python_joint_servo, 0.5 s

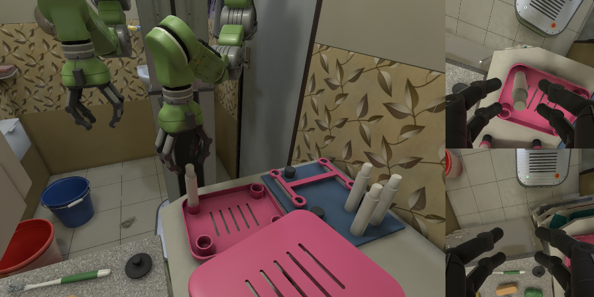R joints 1 -61 90 89 106 164 15, 334 -203 233, 0 0 -100, 0 100 0, 39, tips 18 -28 147, 18 27 146, -18 27 146, -18 -27 146. L joints -29 -7 51 70 117 151 84, 445 -7 164, 1 0 -100, -46 89 -1, 46, tips 18 31 147, 18 -31 146, -18 -31 147, -18 32 147. Torso joints 838. Base. Camera 901 2 487, -82 15 -55, 18 98 -1
right.servo_j([0.023, -1.063, 1.567, 1.559, 1.854, 2.855, 0.259])
right.gripper.move(0.039)
right.move_thumb(0.018, -0.028, 0.147)
right.move_index(0.018, 0.027, 0.146)
right.move_middle(-0.018, 0.027, 0.146)
right.move_ring(-0.018, -0.027, 0.146)
left.servo_j([-0.513, -0.125, 0.898, 1.225, 2.046, 2.633, 1.468])
left.gripper.move(0.046)
left.move_thumb(0.018, 0.031, 0.147)
left.move_index(0.018, -0.031, 0.146)
left.move_middle(-0.018, -0.031, 0.147)
left.move_ring(-0.018, 0.032, 0.147)
torso.move(0.838)
base.move(0.000, 0.000, 0.000)

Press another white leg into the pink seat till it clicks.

right.servo_j([0.023, -1.060, 1.563, 1.560, 1.855, 2.853, 0.261])
right.gripper.move(0.040)
right.move_index(0.018, 0.028, 0.146)
right.move_middle(-0.018, 0.028, 0.146)
right.move_ring(-0.018, -0.028, 0.146)
left.servo_j([-0.319, -0.286, 1.400, 0.953, 1.829, 2.877, 1.069])
left.move_index(0.018, -0.032, 0.147)
left.move_middle(-0.018, -0.030, 0.147)
